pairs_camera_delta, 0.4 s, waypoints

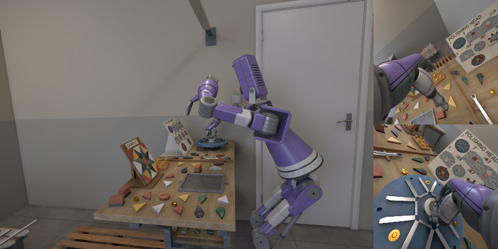R 206 116 1829, 6 99 15, -95 10 -30, 5, tips 18 32 106, 19 61 108, 6 43 70, -10 41 61. L 67 -78 1451, 5 99 15, 98 -2 -22, 96, tips 15 12 123, 21 -106 124, 4 -106 125, -13 -107 122. Base. Camera 480, -5 -99 -15

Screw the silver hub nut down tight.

R: position x=+2 y=+1 z=-1 rotation rx=+2.0 ry=+38.9 rz=+6.2 grip=-5 thumb thumb_x=+1 thumb_y=+9 thumb_z=-5 index index_x=+2 index_y=-12 index_z=-6 middle middle_x=+0 middle_y=+0 middle_z=-5 ring ring_x=+0 ring_y=+1 ring_z=-5 | L: position x=+0 y=+0 z=-1 | base forward=+0 left=+0 turn_left=+0.0
